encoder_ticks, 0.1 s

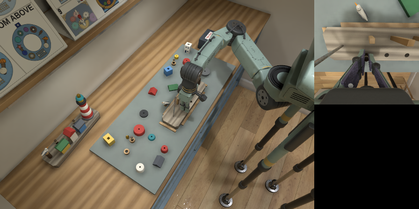R joints 43 96 -79 132 102 -94 90, 545 138 68, 0 0 -100, 0 -100 0, 9. Torso joints 619. Base. Camera 320 730 977, 32 -48 -82, -84 -54 -1
2541,3141,1147,3552,3206,977,3071,9,619,0,0,2048

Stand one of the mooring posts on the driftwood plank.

2543,3147,1139,3553,3205,988,3069,0,619,0,0,2048
